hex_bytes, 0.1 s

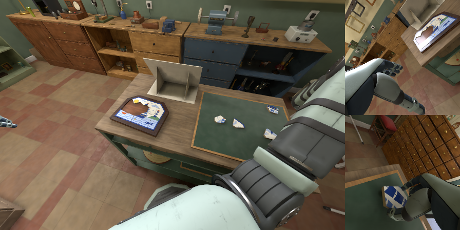R 545 516 174, 0 100 0, 7 0 -100, 30, tips 12 10 104, 13 68 105, 5 37 55, -8 34 49. L -487 290 134, 0 100 1, -15 1 -99, 81, tips 13 10 103, 18 -89 104, 3 -90 105, -11 -90 102. Base. Head -21 53. Camera 565, 0 80 61, 100 0 0

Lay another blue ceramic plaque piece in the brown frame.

7A16F37C48038006D1CFE800800800800800800800800800800800800800800800800800800000800800800800800800800800800800800800800800800800800
